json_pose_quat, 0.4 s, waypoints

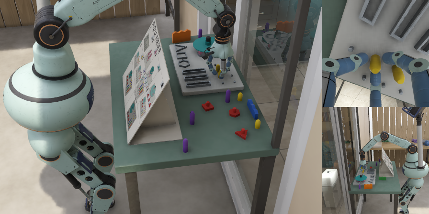R 597 32 46, 1 -1 -100, 3 100 -1, 26, tips 0 -21 146, 18 10 146, -18 11 146. Base. Camera 219 -1295 978, 7 77 -63, 99 -12 -3
{"arm": {"position": [0.597, 0.032, 0.046], "rotation": [0.003, 0.016, 1.000, -0.003], "gripper": 0.026, "thumb": [0.000, -0.021, 0.146], "index": [0.018, 0.010, 0.146], "middle": [-0.018, 0.011, 0.146]}, "base": [0.000, 0.000, 0.000]}

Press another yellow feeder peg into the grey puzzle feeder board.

{"arm": {"position": [0.597, 0.029, 0.066], "gripper": 0.027, "index": [0.018, 0.010, 0.147], "middle": [-0.019, 0.011, 0.146]}}
